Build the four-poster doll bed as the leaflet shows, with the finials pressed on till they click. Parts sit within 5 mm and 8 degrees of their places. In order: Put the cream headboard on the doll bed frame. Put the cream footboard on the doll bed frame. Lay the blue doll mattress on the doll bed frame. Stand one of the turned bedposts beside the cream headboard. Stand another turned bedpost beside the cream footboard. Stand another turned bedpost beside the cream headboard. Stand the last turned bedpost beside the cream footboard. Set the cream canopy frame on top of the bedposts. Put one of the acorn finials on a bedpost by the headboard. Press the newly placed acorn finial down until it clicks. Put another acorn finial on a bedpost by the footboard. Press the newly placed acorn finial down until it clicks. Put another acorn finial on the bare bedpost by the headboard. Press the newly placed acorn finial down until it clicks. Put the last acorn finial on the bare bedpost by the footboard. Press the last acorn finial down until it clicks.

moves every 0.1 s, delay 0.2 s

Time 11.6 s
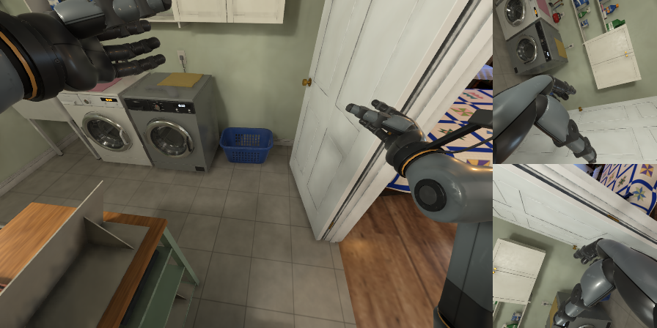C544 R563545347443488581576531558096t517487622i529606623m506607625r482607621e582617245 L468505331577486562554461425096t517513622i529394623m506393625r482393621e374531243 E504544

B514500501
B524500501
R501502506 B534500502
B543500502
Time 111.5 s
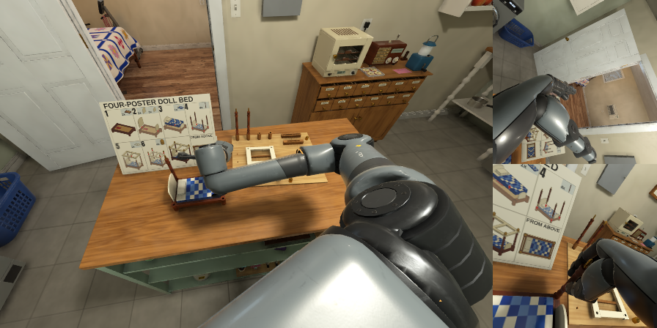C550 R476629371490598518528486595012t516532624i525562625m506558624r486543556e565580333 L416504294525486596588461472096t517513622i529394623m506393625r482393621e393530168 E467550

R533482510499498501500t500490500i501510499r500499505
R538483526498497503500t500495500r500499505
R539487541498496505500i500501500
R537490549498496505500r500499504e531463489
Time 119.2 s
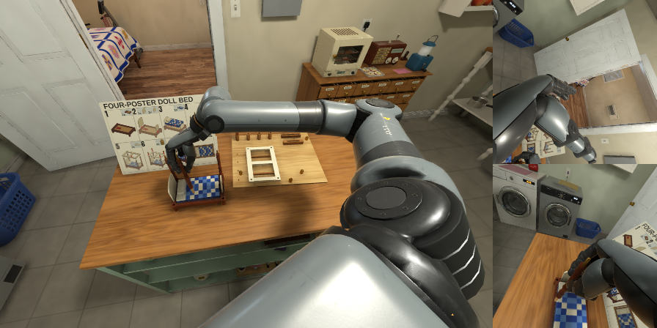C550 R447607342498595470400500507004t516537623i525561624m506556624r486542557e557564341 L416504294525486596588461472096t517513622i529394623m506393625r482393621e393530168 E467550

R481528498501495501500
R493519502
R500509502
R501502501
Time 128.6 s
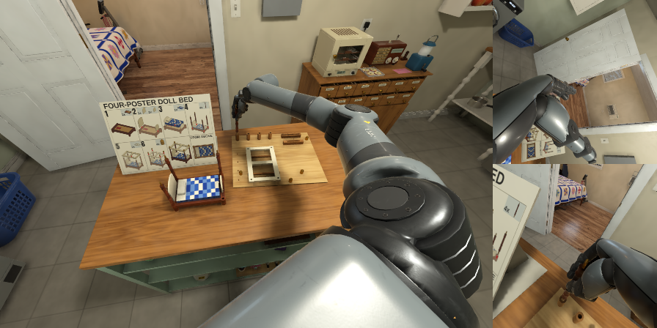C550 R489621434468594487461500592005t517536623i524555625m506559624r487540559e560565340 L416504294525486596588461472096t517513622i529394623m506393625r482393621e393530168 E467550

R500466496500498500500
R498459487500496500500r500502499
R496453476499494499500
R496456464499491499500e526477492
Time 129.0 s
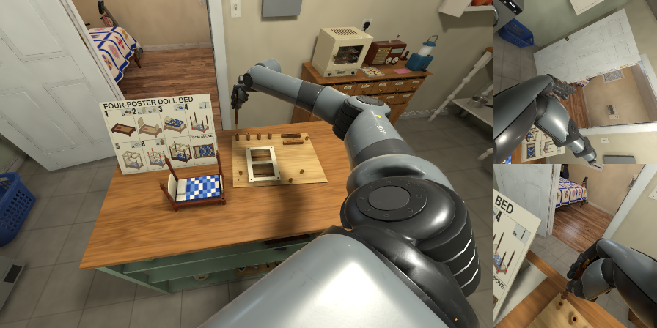C550 R489606431469594486458499591005t517536623i524555625m506559624r487542557e565559340 L416504294525486596588461472096t517513622i529394623m506393625r482393621e393530167 E467550

R494463454500489499500t501508497i500496498m500496498e529477489
R493472446500489499500t501509497m500495498
R493480443499489500500t501510497i500495498
R493485442499488500500
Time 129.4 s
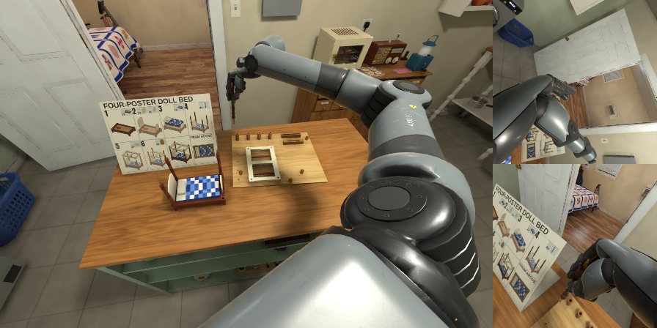C550 R486589412473595483446499584004t517536623i524555624m506559624r486543557e577549336 L416503294525486596588461472096t517513622i529394623m506393625r482393621e393530168 E467550

R492488441499488499500
R491490440499489499500
R492492440499489500500
R492497440499489500500
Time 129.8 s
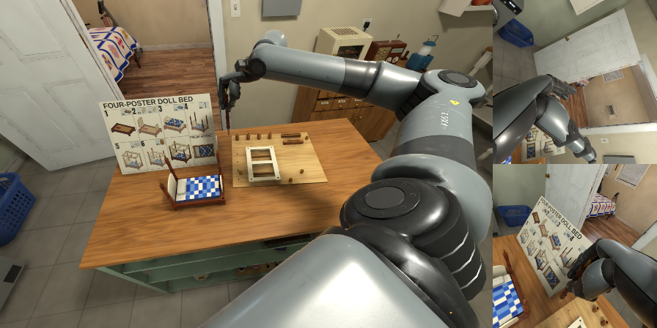C550 R483583386477595479432500574004t517537623i524555624m506559624r486543557e587542329 L416503294525486596588461472096t517513622i529394623m506393625r482393621e393530168 E467550

R492504440500488500500
R492516443500488500500
R493528449499489500500
R494540460499489500500e500509501
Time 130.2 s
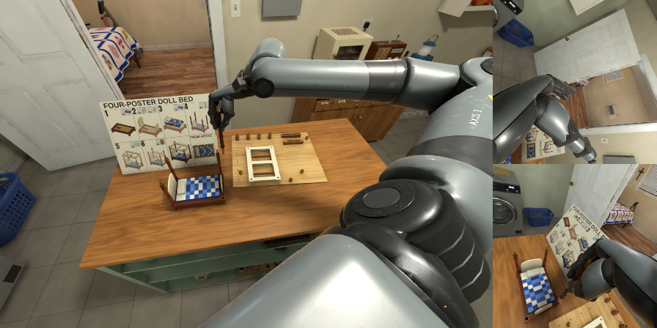C550 R479585360481596477421499561004t517537623i524555624m506559624r486543557e592536323 L416503294525486596588461472096t517513622i529394623m506393625r482393621e393530168 E467550

R495549470500489500500e498518505
R497553480500491500500e495526507
R498554488500493500500
R499542494500496500500
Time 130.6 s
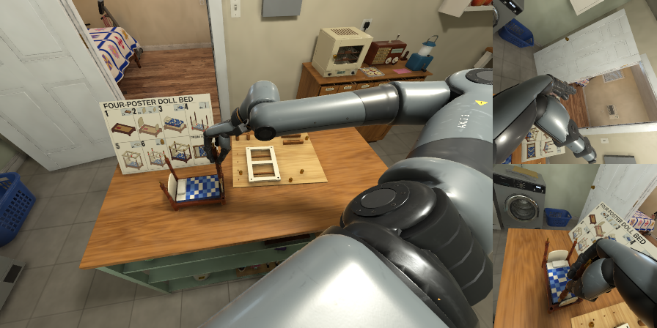C550 R477606346486596474412500548004t517537623i524555624m506559624r486543557e592543325 L416503294525486596588461472096t517513622i529394623m506393625r482393621e393530168 E467550

R500529496
R500514499
hold
R500500500
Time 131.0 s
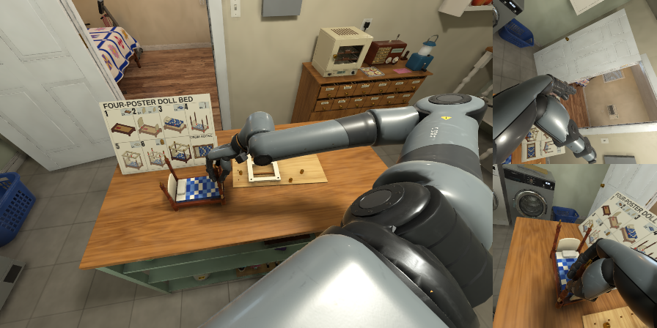C550 R477619345487596474411500545004t517537623i524555624m506559624r486543557e590551326 L416503294525486596588461472096t517513622i529394623m506393625r482393621e393530168 E467550

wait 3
R501500500501500501500
R501501499503500502500
R502502498504500502500
R502503498504500502500t500508498m500494498
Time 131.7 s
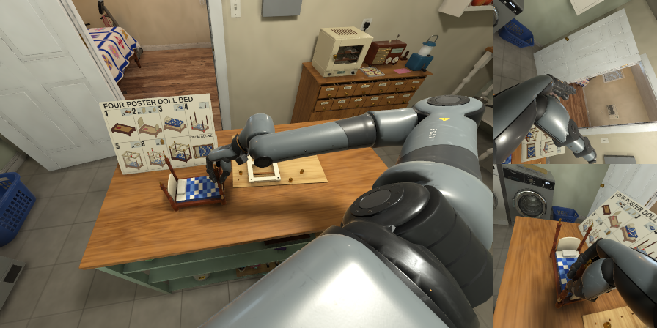C550 R477620345486596475411499545004t517537623i524555624m506559624r486543557e591552325 L416503294525486596588461472096t517513622i529394623m506393625r482393621e393530168 E467550

R502503499504500502500
R502503499503500501500
R501503499
R500504499
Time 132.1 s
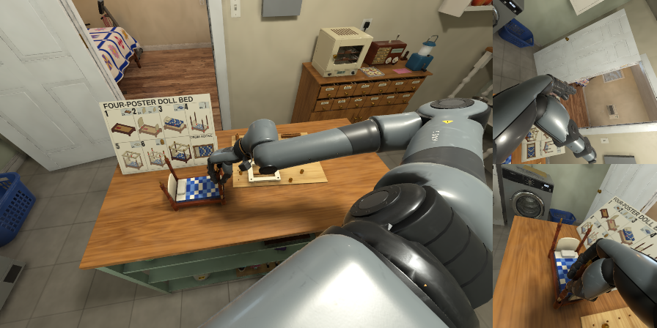C550 R478621345484597481411494545004t516536623i524555624m506559624r486543557e593553323 L416503294525486596588461472096t517513622i529394623m506393625r482393621e393530168 E467550

R499505500
R500506500
R501507500500500500500
R500499500
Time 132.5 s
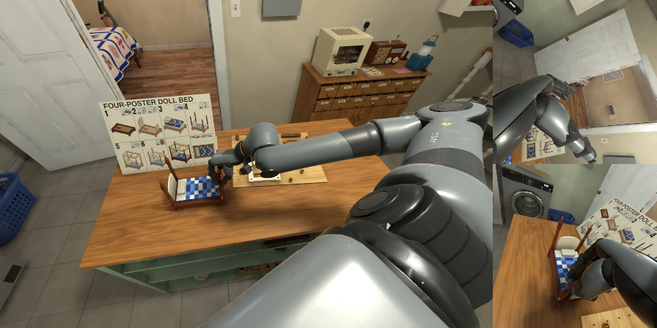C550 R478622345483597482411493545004t516536623i524555624m506559624r486543557e593554323 L416503294525486596588461472096t517513622i529394623m506393625r482393621e393530168 E467550

Rt501509497i500499499
hold
hold
hold
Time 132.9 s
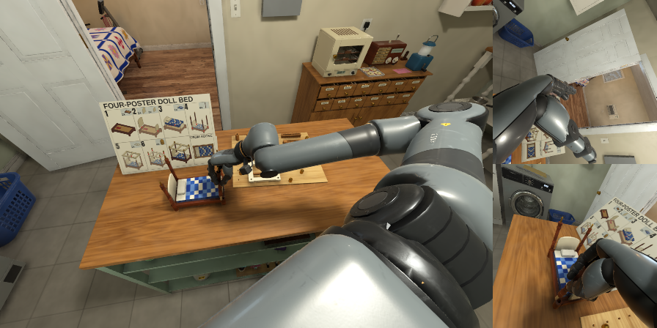C550 R478622344484597482411493545003t516536623i524553624m506559625r486543557e593554323 L416503294525486596588461472096t517513622i529394623m506393625r482393621e393530168 E467550

Ri500498500m500493497
R501499500
R501496500
R500495500
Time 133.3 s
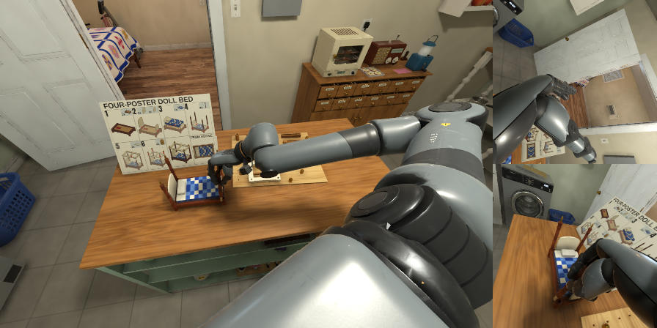C550 R478622344484597482411493545003t517537623i524554624m506559625r486543557e593554323 L416503294525486596588461472096t517513622i529394623m506393625r482393621e393530168 E467550

R500496500
R500497500
hold
hold
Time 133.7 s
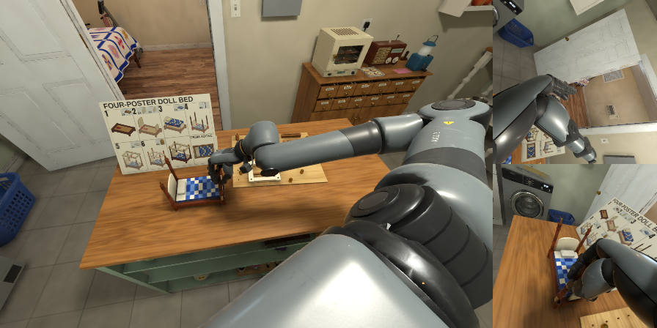C550 R478621344484597482411493545003t517537623i524554624m506559625r486543557e593552323 L416503294525486596588461472096t517513622i529394623m506393625r482393621e393530168 E467550

hold
R500500500502500500500
R500501499504500500500
R500502498505500500500
